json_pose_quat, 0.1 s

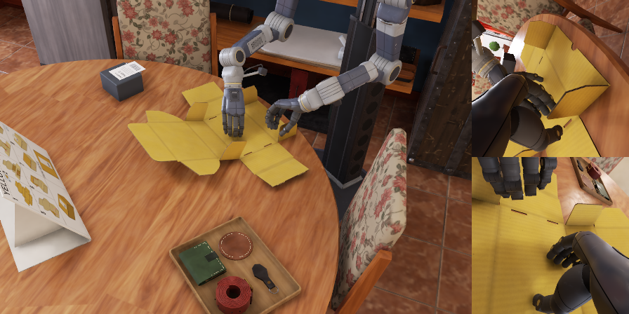R 485 12 17, 1 0 -100, 47 88 1, 59, tips 15 9 124, 21 84 125, 4 83 125, -13 84 122, -27 86 109. L 404 135 60, 47 1 -88, -1 100 0, 23, tips 14 -28 124, 21 -66 125, 4 -66 125, -12 -66 121, -28 -69 109. Base. Camera 1182 1053 1038, -41 -61 -68, -84 54 2
{"right": {"position": [0.485, 0.012, 0.017], "rotation": [0.005, 0.245, 0.970, 0.002], "gripper": 0.059, "thumb": [0.015, 0.009, 0.124], "index": [0.021, 0.084, 0.125], "middle": [0.004, 0.083, 0.125], "ring": [-0.013, 0.084, 0.122], "little": [-0.027, 0.086, 0.109]}, "left": {"position": [0.404, 0.135, 0.060], "rotation": [0.244, -0.005, 0.970, 0.002], "gripper": 0.023, "thumb": [0.014, -0.028, 0.124], "index": [0.021, -0.066, 0.125], "middle": [0.004, -0.066, 0.125], "ring": [-0.012, -0.066, 0.121], "little": [-0.028, -0.069, 0.109]}, "base": [0.000, 0.000, 0.000]}

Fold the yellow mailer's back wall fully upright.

{"right": {"position": [0.482, 0.008, 0.006], "rotation": [-0.002, 0.244, 0.970, -0.011], "gripper": 0.044, "thumb": [0.014, 0.011, 0.125], "index": [0.021, 0.079, 0.125], "middle": [0.003, 0.082, 0.126], "ring": [-0.012, 0.084, 0.122]}, "left": {"position": [0.381, 0.134, 0.060], "rotation": [0.257, -0.005, 0.966, 0.002], "gripper": 0.021, "thumb": [0.015, -0.029, 0.124], "index": [0.021, -0.065, 0.125], "middle": [0.004, -0.065, 0.125], "little": [-0.028, -0.067, 0.109]}}
